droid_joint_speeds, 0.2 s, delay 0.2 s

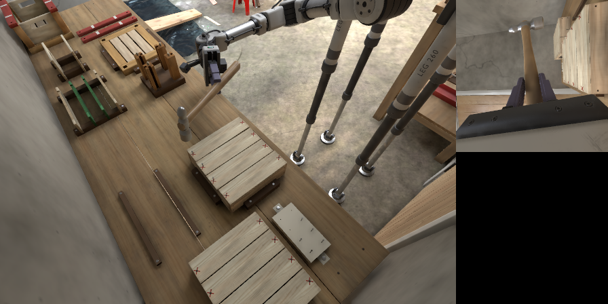R joints 102 62 -92 100 -22 67 -7, 660 -157 185, 41 91 11, 15 5 -99, 29. Torso joints 651. Base. Camera 932 329 686, -27 -47 -84, -81 59 -7

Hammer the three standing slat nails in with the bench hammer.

[0.39, 0.03, -0.40, 0.54, -0.28, -0.27, 0.11, 1.00, 0.000, 0.000, 0.000, 0.00]
